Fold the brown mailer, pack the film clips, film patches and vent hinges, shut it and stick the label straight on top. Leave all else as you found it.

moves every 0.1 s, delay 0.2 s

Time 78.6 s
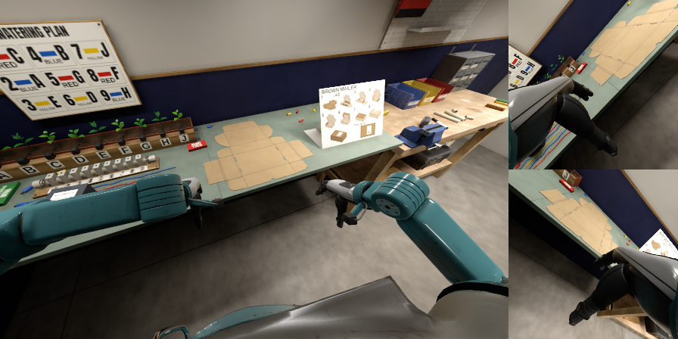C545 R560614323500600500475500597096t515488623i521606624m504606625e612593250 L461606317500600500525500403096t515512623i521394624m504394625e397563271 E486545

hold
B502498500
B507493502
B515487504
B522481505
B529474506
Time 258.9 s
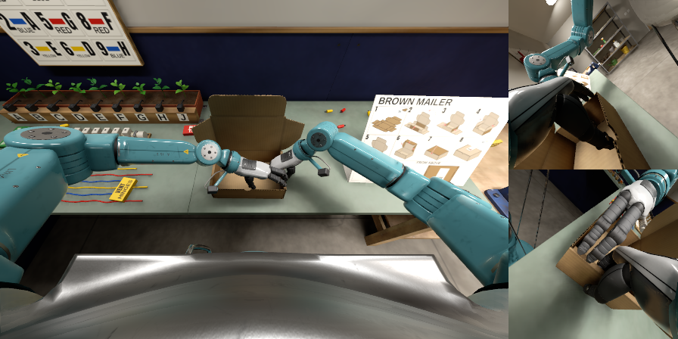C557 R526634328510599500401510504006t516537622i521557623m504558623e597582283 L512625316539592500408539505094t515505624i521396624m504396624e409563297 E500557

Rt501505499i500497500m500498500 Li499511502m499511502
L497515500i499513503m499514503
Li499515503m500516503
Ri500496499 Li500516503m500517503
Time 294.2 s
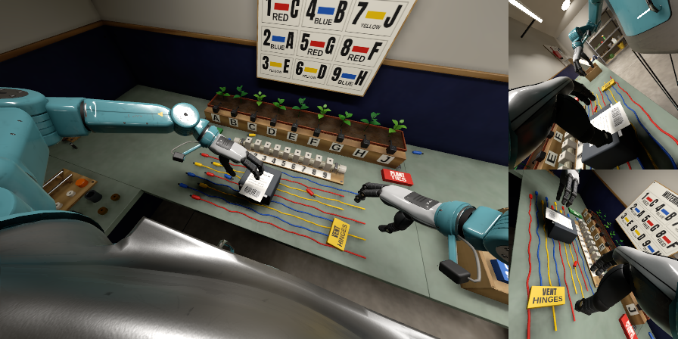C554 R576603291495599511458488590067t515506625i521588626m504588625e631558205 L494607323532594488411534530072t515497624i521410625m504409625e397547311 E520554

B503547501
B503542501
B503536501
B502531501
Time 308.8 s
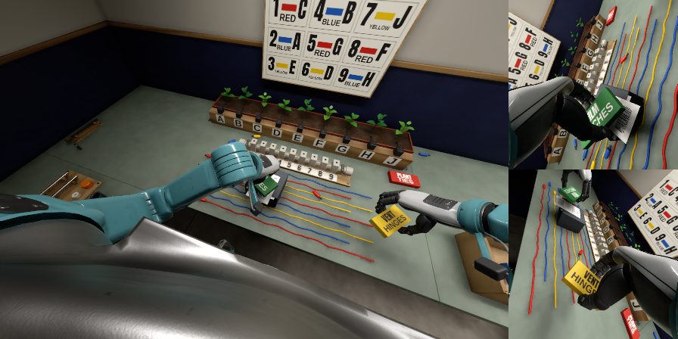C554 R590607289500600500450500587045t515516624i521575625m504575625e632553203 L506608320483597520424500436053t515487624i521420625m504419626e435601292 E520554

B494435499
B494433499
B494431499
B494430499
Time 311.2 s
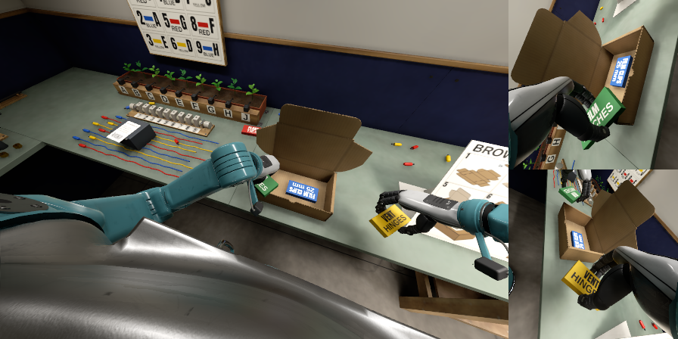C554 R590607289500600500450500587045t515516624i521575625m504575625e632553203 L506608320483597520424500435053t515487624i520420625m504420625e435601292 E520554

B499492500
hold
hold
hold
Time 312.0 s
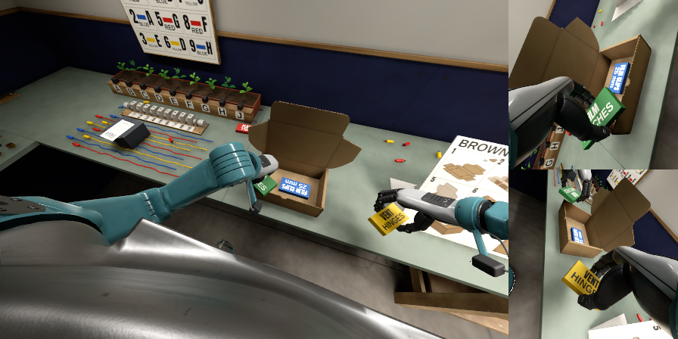C555 R587607294500600500446500584045t515516624i521575625m504575625e633553210 L502608320482597519427500432053t516487624i520420625m505420625e432600288 E517555

E436509
hold
hold
hold
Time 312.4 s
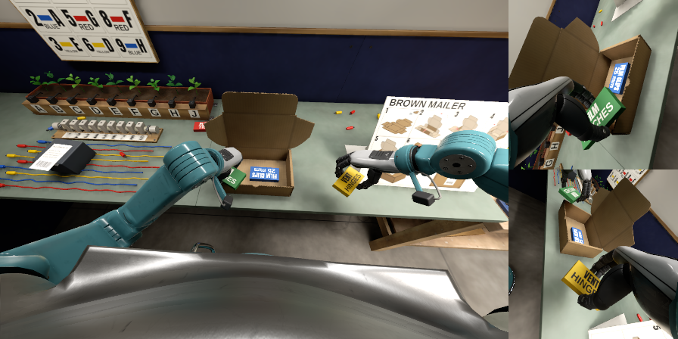C557 R567606316500600500425500566045t515516624i521575625m504575625e634552247 L477608318478597514449500414053t516487624i520420625m505420625e419600268 E501557

hold
hold
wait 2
L514503510500492500500
L528507519500484500500
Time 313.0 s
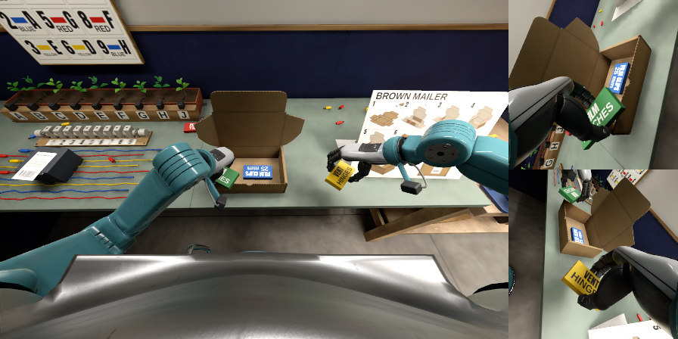C557 R566606317500600500424500565045t515516624i521575625m504575625e634552250 L476608317478597513450500413053t516487624i520420625m505420625e418600266 E500557

L536508523500481500500
L536508523500481500500t500480497i500512499m500507499
L534508523501481500500
L534510522501482500500e543491513
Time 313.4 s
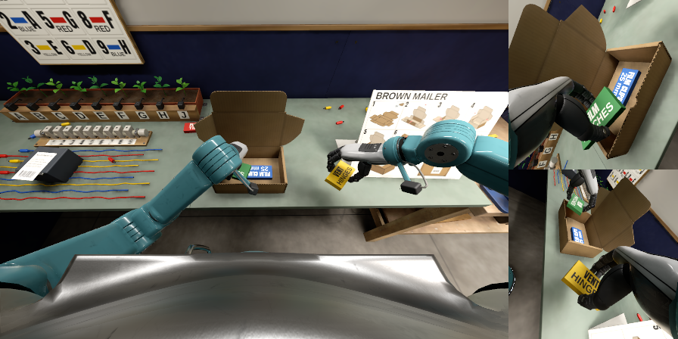C557 R566606317500600500424500565045t515516624i521575625m504575625e634552250 L488611326475597506474499403053t515487624i520420625m504420625e437600272 E500557

L533518519501485500500e531487516
L530527515501489500500e518485518
L520534510501493500500e506489514
L511536506500497499500e498493509
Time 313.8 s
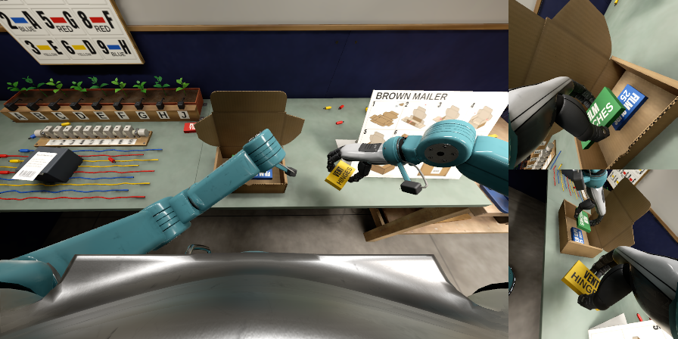C557 R566606317500600500424500565045t515516624i521575625m504575625e634552250 L502618334473596501496500400053t515487624i521420625m504419625e451595279 E500557

L504529503500499499500e495497505
L501518501e495498503
L500509500e496500501
hold
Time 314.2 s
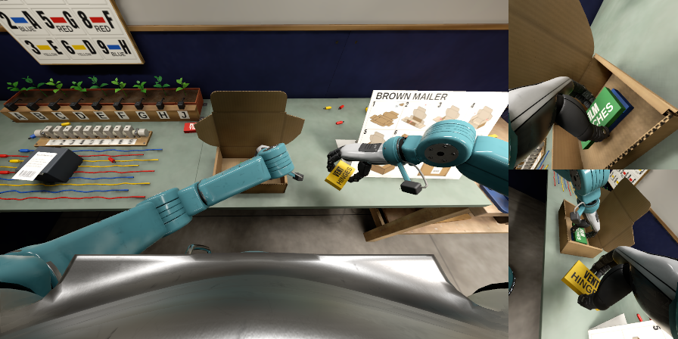C557 R566606317500600500424500565045t515516624i521575625m504575625e634552250 L505630335473596500499500400053t515487624i521420625m504419625e451593282 E500557

hold
hold
L500500500t500490499i500506499m500504499
L500501500t500501500i500501500m500501500e498497504
Li500499500m500499500e497497504
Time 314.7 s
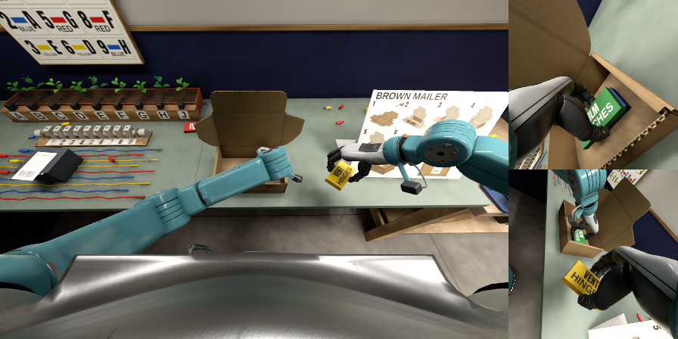C557 R566606317500600500424500565045t515516624i521575625m504575625e634552250 L505631335474596501499500400053t515487624i521420625m504419625e450593282 E500557

Lt500501500i500498500m500498500
Lt500501500i500497500m500497500
L500498500t500502500i500497500m500497500
L499488499t500506500i500493500m500493500e497494507
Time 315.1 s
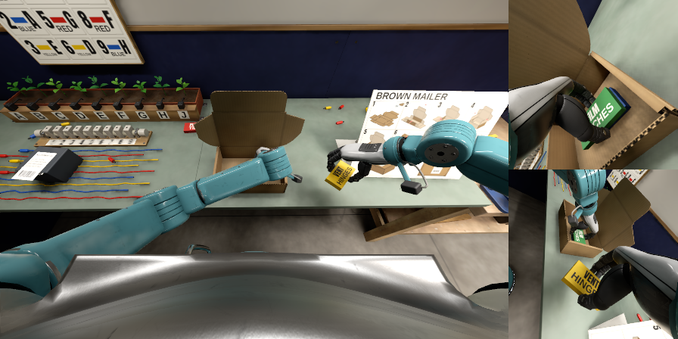C557 R566606317500600500424500565045t515516624i521575625m504575625e634552250 L505631335474596501499500400057t515490624i521418625m504418625e450592283 E500557

R496500501500501500500 L497476498500501500500e494491510
R476503506500509500500 L490462496500504499500m500496500e486492511
R454505512500518500500 L480454492499507498500i500499500e476494509
R442504517500523500500i500489499m500491498 L464462487499510495500e455499500
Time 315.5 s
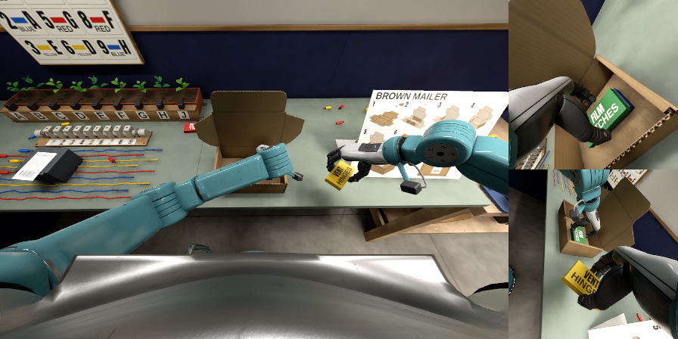C557 R564607317500600500425500566045t515516624i521575625m504575625e632556252 L504624335474597501498501400069t515495624i521411625m504411626e446590286 E500557

R440503518501524500500 L450477483499513491500e435504488
R439504517501524500500 L442489481499514488500e422505475
R440504516501524500500 L439494480498514487500e416499464
R441505516500524500500 L439495483498514487500e417490453
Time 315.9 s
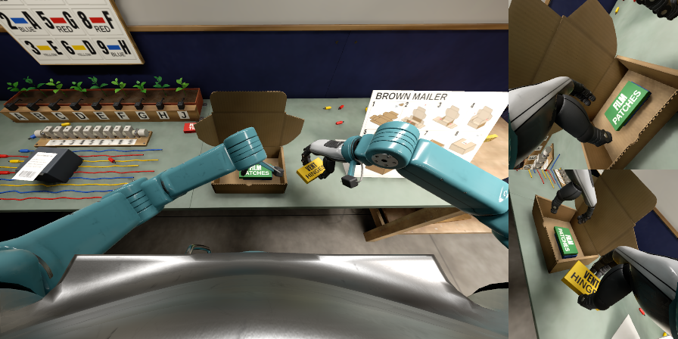C557 R541609324499600500450500587045t515516624i521575626m504575626e612579270 L488611329484599504481501402070t515496624i521411625m504411626e422591282 E500557

R441507517500523499500 L438494487498515487500e420477447
R442511518501523499500 L438492495499515488500
R446512517501521500500 L439489502499515488500
R466509511501513500500 L440487507499515488500
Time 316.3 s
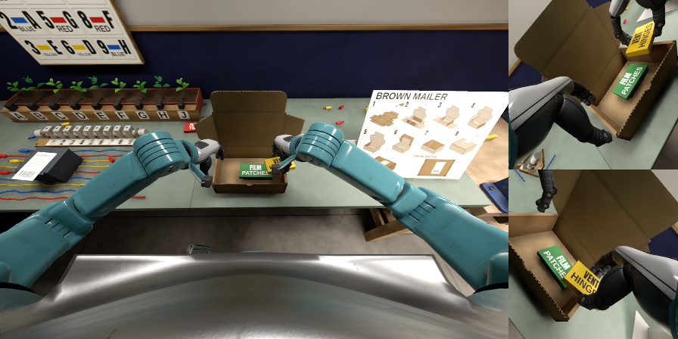C557 R519611330499600500478500598045t515516624i521575626m504575626e589589281 L467609323502600504464504407070t515496624i521411625m504411626e396586267 E500557

R488503504 L444486509499513489500
L464490508500507493500
L487496504
hold
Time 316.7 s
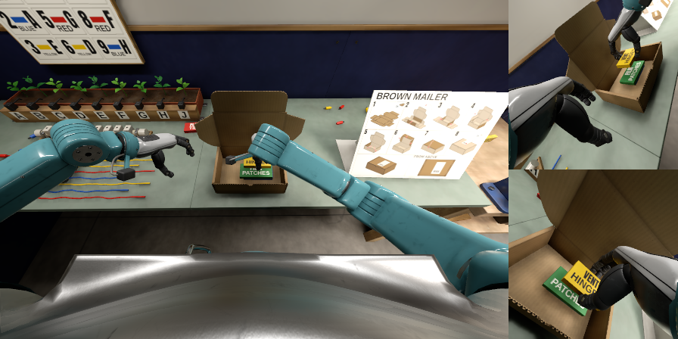C557 R504614335500600501498499600045t515516624i521575626m504575626e570591285 L440603325519598500445511417070t515496624i521411625m504411626e372560249 E500557

hold
hold
hold
hold
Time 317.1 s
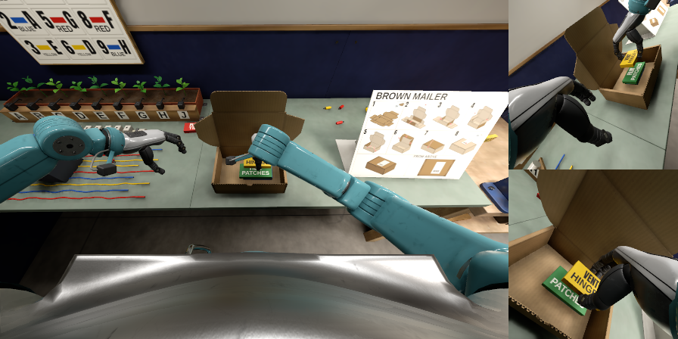C557 R504614335500600501498499600045t515516624i521575626m504575626e570591285 L439602325521598500445512418070t515496624i521411625m504411626e372560249 E500557

R500501500 L501500499
hold
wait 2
R498512500
R496523501
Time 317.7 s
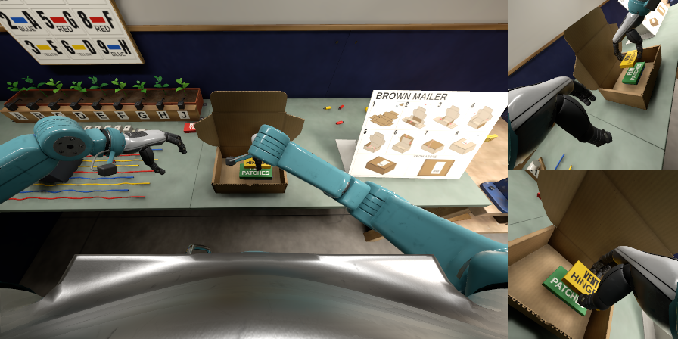C557 R504615335500600501498499600045t515516624i521575626m504575626e570591285 L439602325521598500445512418070t515496624i521411625m504411626e371560249 E500557

R495526501
R496522500
R498516500
R499511500
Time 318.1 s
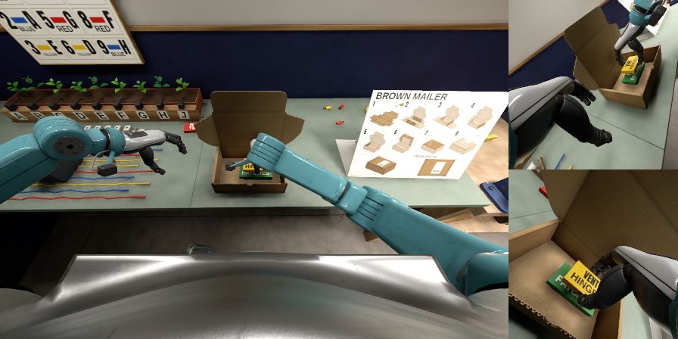C557 R503623335500600501498499600045t515516624i521575626m504575626e569594282 L439602325521598500445512418070t515496624i521411625m504411626e371560248 E500557

hold
hold
Rt502519497i500489498m500491497
hold
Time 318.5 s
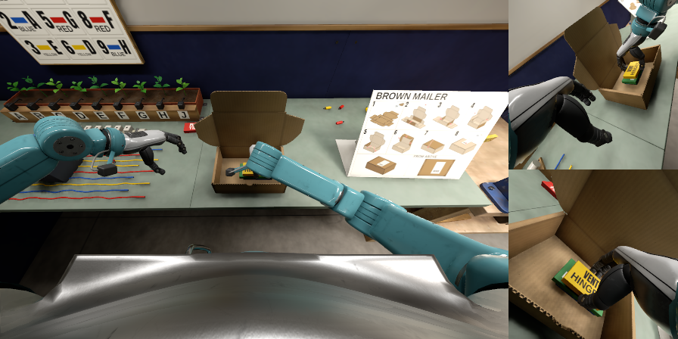C557 R502627335500600501498499600045t515516624i521575626m504575626e569595281 L439602325521598500445512418070t515496624i521411625m504411626e371560248 E500557

R500500500t501515498i500491498m500493498 L501499504t500501500i500499500m500499500
R500501500t500505500i500497500m500498500 L506497523499496500500
Rt499500500i500501500m500501500 L511494544498492500500m500499500
R500501501t499499500i500502500m500502500 L510494556496490499500
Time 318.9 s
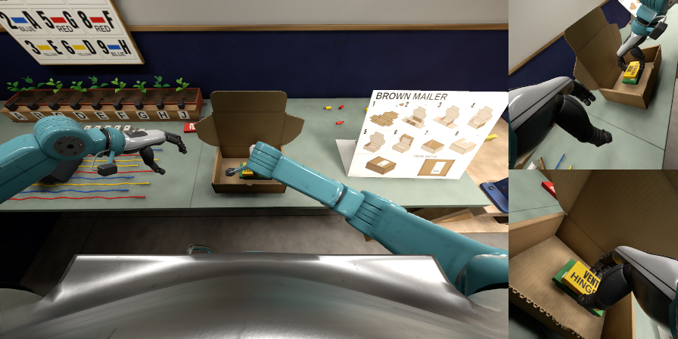C557 R502627335500600501498499600045t516515624i521575626m504575625e569595281 L439602326521598500445512418071t515496624i521410625m504410626e372561249 E500557

Rt500499500i500502500m500502500 L506495559494491499500
R500500500t500498500i500502500m500503500 L502497558493491499500
R500499500t500495500i500507500m500506500 L499498558492491499500
R500495500t500494500i500509500m500508500e502496504 L498499559492491498500
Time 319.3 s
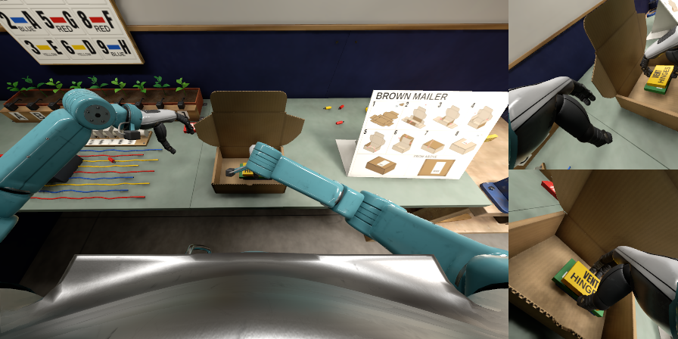C557 R502628335500600501498499600049t515513624i521577626m504577626e569595281 L443600347522597496455507411072t515497624i521410625m504410625e384571267 E500557

R500491500t500496500i500506500 L498499556493492498500
R500489500 L499499535496495500500
R500485499m501501500 L499500512
R500466498
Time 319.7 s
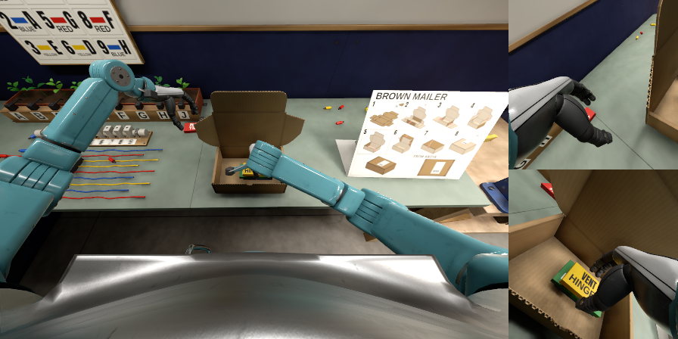C557 R502626335500600501498499600062t515508625i521586626m503585626e570594282 L443600371526596487466497406072t515497624i521410625m504410625e400569288 E500557

R500446497502499501500
R503438494507499504500t500501500 L499500501
R506437490513499507500e509489510 L500500501
R508437486516499508500e511490509
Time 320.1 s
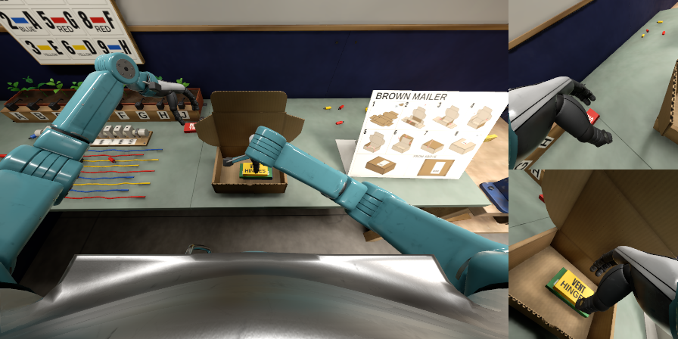C557 R503609334498600504497496600063t515507625i521586626m504585626e569590287 L443599374526596487468496405072t515497624i521410625m504410625e402568290 E500557

R507437485516498509500e507489510
R505438489516498509500e503487512
R504440496516499509500e499484514
R504447512513499507500
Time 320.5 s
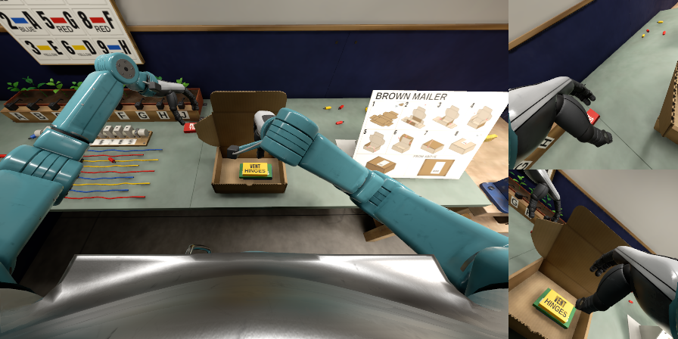C557 R505582330485595526497474596063t515508625i521586626m504585626e572585291 L442599374526596487468496405072t515497624i521410625m504410625e402568290 E500557

R504456529510499505500
R501470546
R499483553502500501500
R498493537
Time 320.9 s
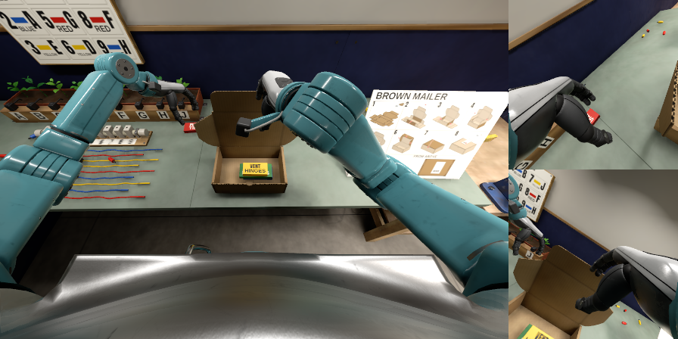C557 R506560338476588542499457590063t515508625i521586626m504585626e572577297 L442599374526596487468496405072t515497624i521410625m504410625e402567290 E500557

R500498514
hold
hold
R500506507498500500500t500502500m500497500
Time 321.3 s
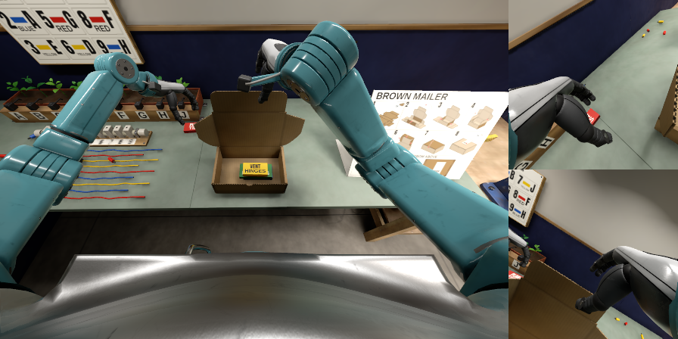C557 R505557350476588542499457590062t515508625i521586626m504585626e572575299 L442599374526596487468496405072t515497624i521410625m504410625e402567290 E500557

R500510513495500500500t500504500i500497500m500495500e502497501
R500512515493500500500t500504500m500495500e504493504
R500512514493501500500t500504500m500495500e503494503
R500514509t500504500i500497500m500495500e502501499
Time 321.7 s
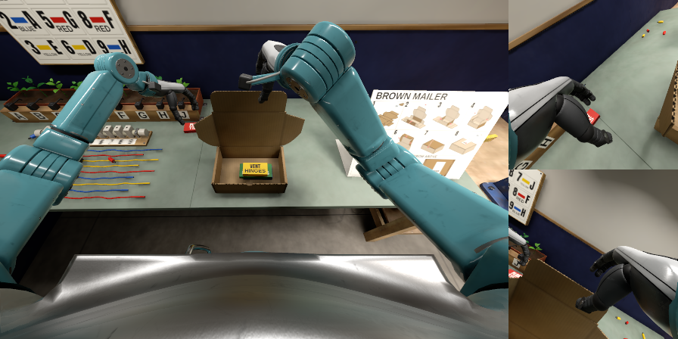C557 R506560353476589538499461592058t515511625i521584626m504582626e573574299 L442599374526596487468496405072t515497624i521410625m504410625e402568290 E500557

R500516503t500504500i500497500m500494500
R500518500t500504500i500496500m500494500
R500517499500500500500t500504500i500495500m500494500
R500511499t500504500i500494500m500494500
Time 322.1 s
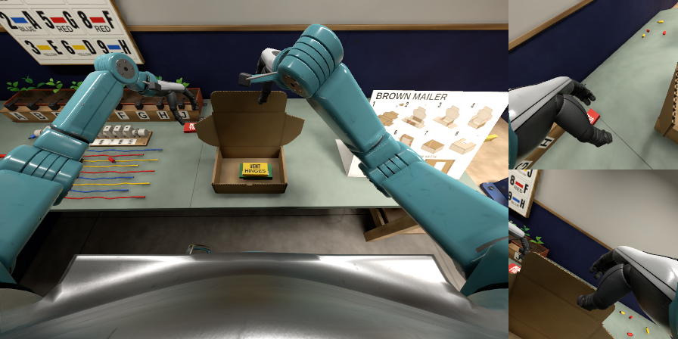C557 R506566356476591534500465594048t515515625i521581626m504575626e574575298 L442599374526596487468496405072t515497624i521410625m504410625e402568290 E500557

Rt500504500i500494500m500494500
Rt500504500i500493500m500494500
R500500500t500504500i500492500m500494500
Rt500505500i500492500m500494500
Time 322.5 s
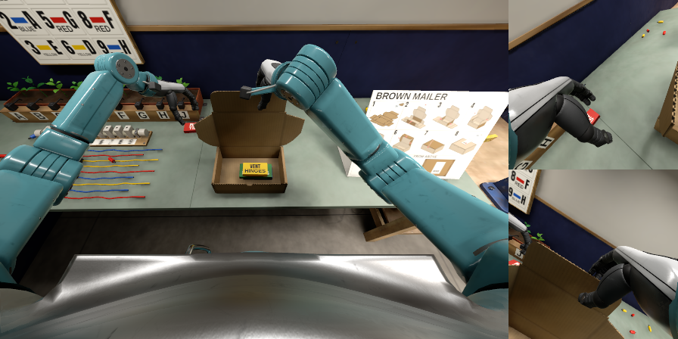C557 R505570356476591533500466594036t515520625i521574626m505568626e574577297 L442599374526596487468496405072t515497624i521410625m504410625e402567290 E500557

Rt500505500i500492500m500494500
Rt500505500i500492500m500494500
Rt500505500i500492500m500494500
Rt500506499i500492499m500494499
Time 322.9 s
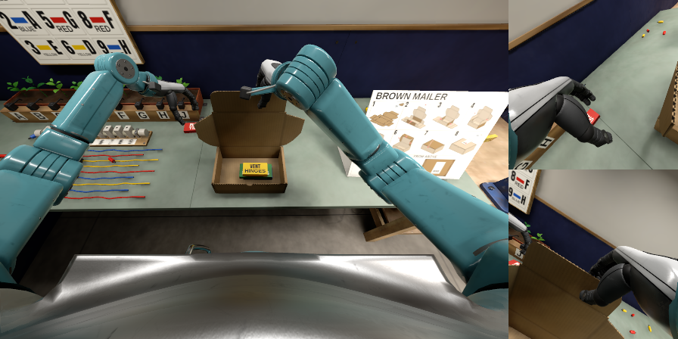C557 R506570356476591533500466594022t515525625i521564626m505560626e574577297 L442599374526596487468496405072t515497624i521410625m504410625e402567290 E500557

Rt500506499i500492499m500494499
Rt500505500i500493500m500495500
hold
Rt499504500
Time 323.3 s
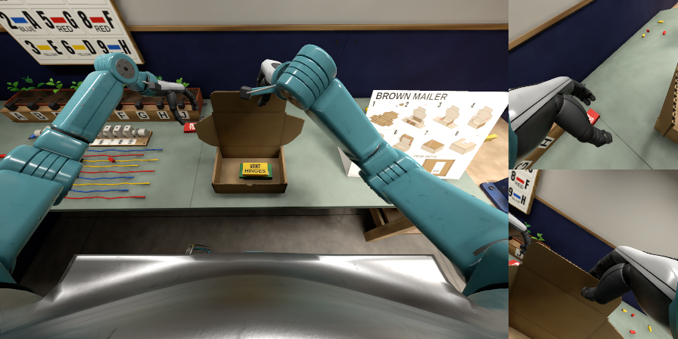C557 R506570356476591533500466594007t516532624i521554626m505553625e574577297 L442599374526596487468496405072t515497624i521410625m504410625e402567290 E500557

Rt499505500
Rt500504499i499495498m500499499
Rt501509497i499491497m500497498
Rt502514495i499488495m500495497
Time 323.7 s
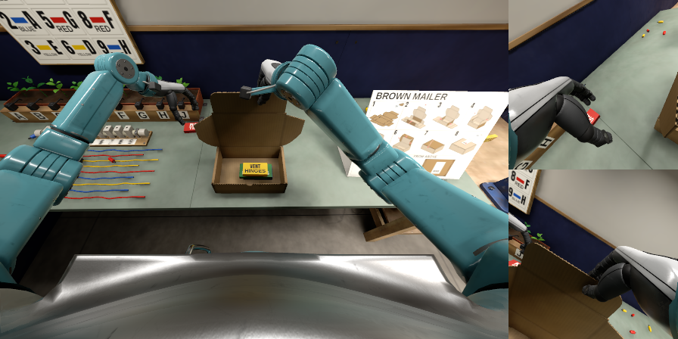C557 R505570356476591533500466594002t515534625i522552626m505551626e574577297 L442599374526596487468496405072t515497624i521410625m504410625e402568290 E500557

R501500499501500500500t502515495
R501502492508500500500t502516494i498489495m500496498
R500503486516500500500
R500505486519499500500t501515495
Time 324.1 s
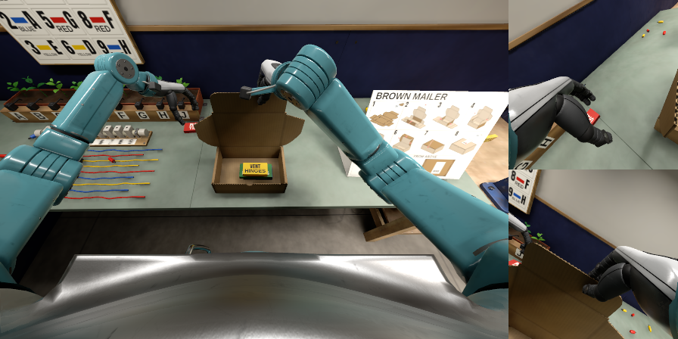C557 R506570355476591535500464593000t516535624i522549625m504549624e575578295 L442599374526596487468496405072t515497624i521410625m504410625e402567290 E500557

R500508490520500500500
R500511491520500500500
R500513490519500500500e515517478
R500517489519500500500e515516477
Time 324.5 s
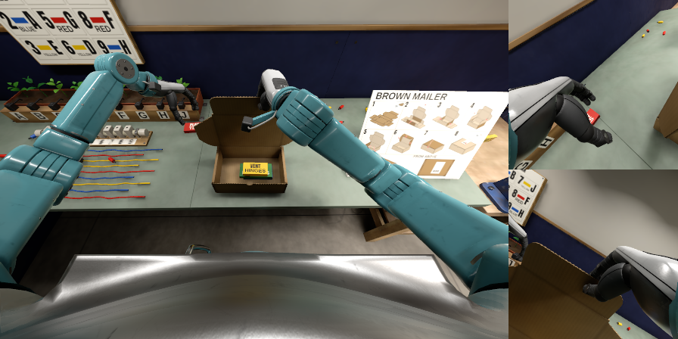C557 R506571351476577559500440580000t515536624i520550625m504549624e581586288 L442599374526596487468496405072t515497624i521410625m504410625e402568290 E500557

R500519491519500499500
R500522492519500499500
R500524494519500499500t500511497i500486495m500493497
R500526495519500499500
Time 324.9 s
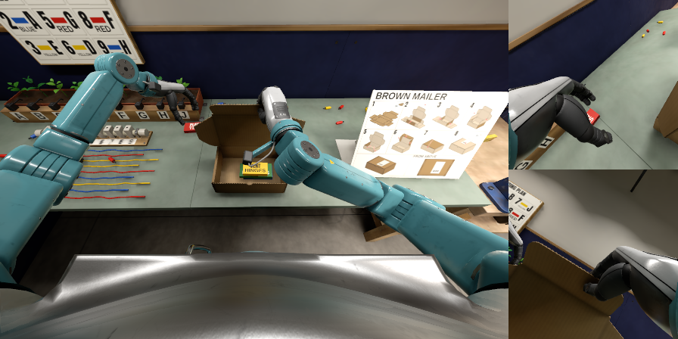C557 R506574347476557578500419559000t516539623i520552626m504551625e586592279 L442599374526596487468496405072t515497624i521410625m504410625e402568291 E500557

R500526497519500500500t500509497i499484494m501491496e504509483
R499527500519500500500t500511496i497488495
R499526501518499499500t500514495
R498520501511499499500
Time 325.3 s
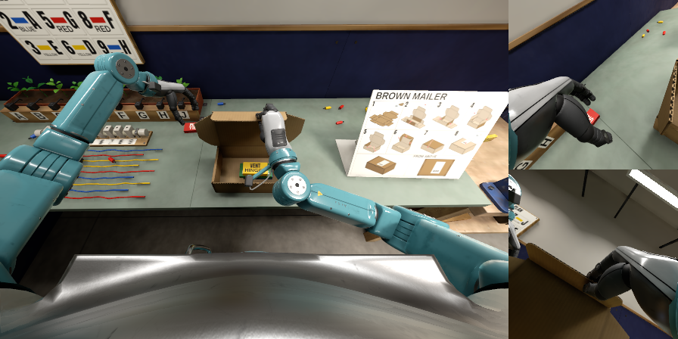C557 R506581345476532591501406534000t516536624i525548625m504550625e588596271 L442599374526596487468496405072t515497624i521410625m504410625e402567290 E500557

R499510501502499499500
R500497502493500500500
R500486502487500500500
R500483503484500500500
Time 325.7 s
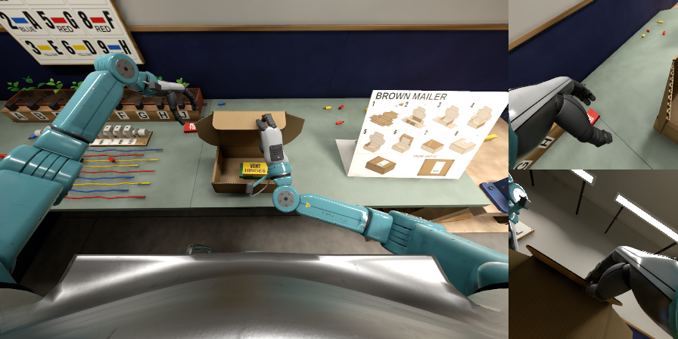C557 R506584345475520595500402520000t515536624i521550626m504553626e587597271 L442599374526596487468496405072t515497624i521410625m504410625e402568290 E500557

R500485504484500500500
R500486506485500500500
R500487506487500500500e497492514
R500492504491500500500
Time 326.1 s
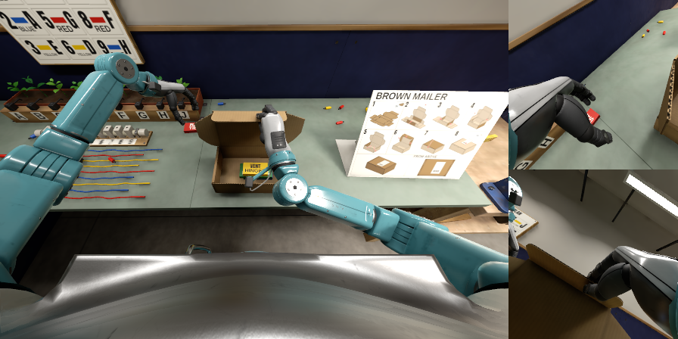C557 R506578346476540589500409541000t515537624i521549625m504550625e587596273 L442599374526596487468496405072t515497624i521410625m504410625e402568290 E500557

R500497501
hold
hold
hold
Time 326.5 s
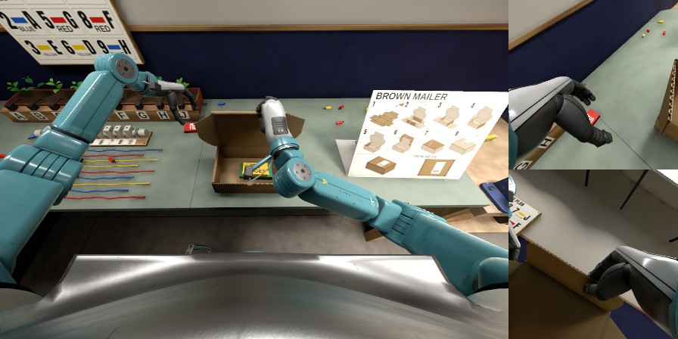C557 R506576347476549584500414550000t515537624i521549625m504550625e586594276 L442599374526596487468496405072t515497624i521410625m504410625e402567290 E500557

Rt501510497i499492497m500495498
Rt500503499i500497499m500498499
Rt500499500i500501500m500501500
Rt500499500i500501500
Rt500498500i500503501m500502500
Rt500498500i500504501m500503500
Rt500495500i500511501m500507500
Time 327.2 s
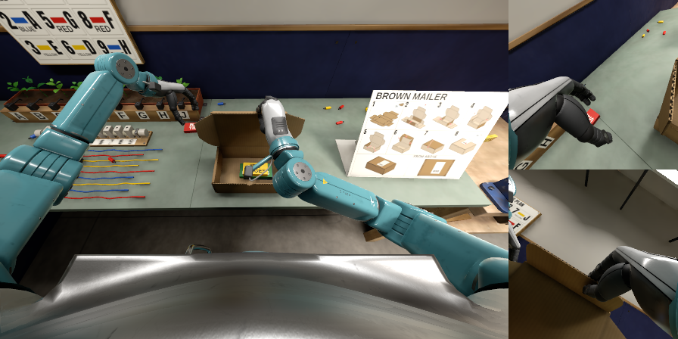C557 R506576347476549584500413550001t515534624i521550625m504551626e586594276 L442599374526596487468496405072t515497624i521410625m504410625e402568290 E500557

Rt500490500i500514498m500514500
Rt500485500i500521499m500518500
Rt500483500i500520499m500519500
Rt500482500i500519500m500518500
